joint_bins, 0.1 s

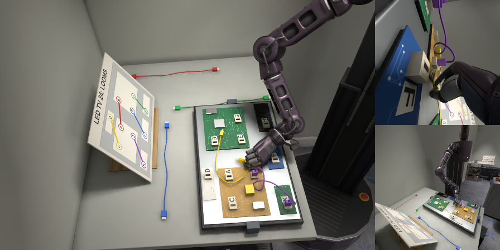R joints 24 44 -85 88 -36 -75 80, 421 -286 55, 31 -64 -70, 95 17 27, 6, tips 12 26 105, 13 52 105, 5 37 63, -8 34 56, -18 33 50. Torso joints 871. Base. Camera 1019 -71 1040, -50 -38 -78, -55 83 -6

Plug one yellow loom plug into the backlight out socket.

127 128 130 129 128 128 127 0 128 128 128 128 128 128 128 128 128 128 128 128 128 128 128 128 128 128 128
